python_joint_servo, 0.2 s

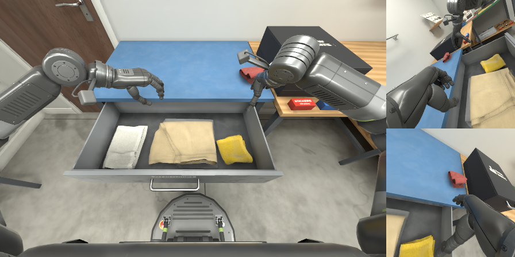R joints 88 51 -68 116 56 -98 81, 516 -226 240, -4 9 -100, 91 -40 -7, 96, tips 15 -23 117, 21 116 119, 4 116 120, -12 117 116, -28 113 96. L joints 77 60 -57 115 99 -53 -15, 479 135 274, 13 -28 -95, -42 85 -31, 31, tips 15 -24 124, 21 -69 125, 4 -70 125, -12 -71 121, -28 -72 109. Torso joints 186. Base. Head 0 48. Camera 148 0 596, 54 0 -84, 0 -100 0
right.servo_j([1.529, 0.893, -1.179, 2.023, 0.984, -1.712, 1.419])
right.gripper.move(0.096)
right.move_thumb(0.015, -0.023, 0.117)
right.move_index(0.021, 0.116, 0.119)
right.move_middle(0.004, 0.116, 0.120)
right.move_ring(-0.012, 0.117, 0.116)
right.move_little(-0.028, 0.113, 0.096)
left.servo_j([1.345, 1.047, -0.998, 2.008, 1.721, -0.927, -0.262])
left.gripper.move(0.031)
left.move_thumb(0.015, -0.024, 0.124)
left.move_index(0.021, -0.069, 0.125)
left.move_middle(0.004, -0.070, 0.125)
left.move_ring(-0.012, -0.071, 0.121)
left.move_little(-0.028, -0.072, 0.109)
torso.move(0.186)
base.move(0.000, 0.000, 0.000)
head.move(-0.002, 0.838)

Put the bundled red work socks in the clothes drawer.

right.servo_j([1.555, 0.826, -1.179, 1.889, 0.910, -1.736, 1.460])
right.move_thumb(0.015, -0.028, 0.114)
right.move_index(0.021, 0.113, 0.120)
right.move_middle(0.004, 0.114, 0.121)
right.move_ring(-0.012, 0.114, 0.118)
right.move_little(-0.028, 0.112, 0.097)
left.move_thumb(0.015, -0.023, 0.124)
left.move_little(-0.028, -0.073, 0.109)
